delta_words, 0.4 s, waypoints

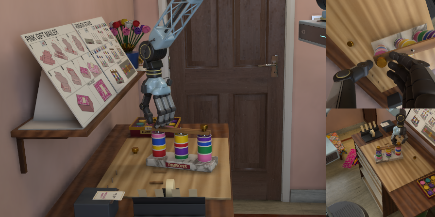R -50 489 1716, 0 100 0, 73 0 -69, 40, tips 0 -33 176, 30 31 178, 0 31 178, -30 30 178. Camera 680, -1 25 97, 100 4 0

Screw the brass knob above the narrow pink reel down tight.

R right 3 near 6 ccw 42 open 1t500500500i500499500m500500500r500500500
